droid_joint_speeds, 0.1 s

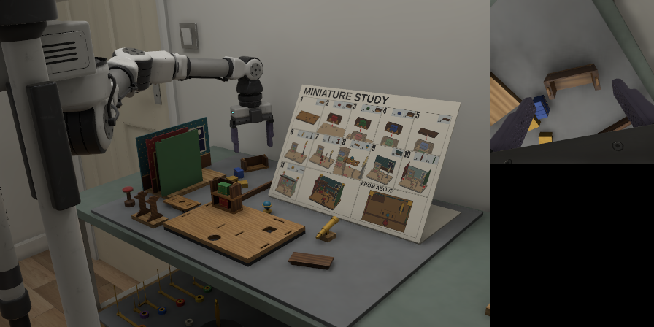R joints -46 97 106 59 76 80 -76, 868 207 83, 0 0 -100, 91 -41 0, 94. Torso joints 665. Base. Camera -173 -848 543, 65 68 -33, 71 -70 -7

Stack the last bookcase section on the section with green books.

[0.01, -0.01, -0.01, -0.03, -0.02, 0.03, 0.01, 0.14, 0.000, 0.000, 0.000, 0.00]
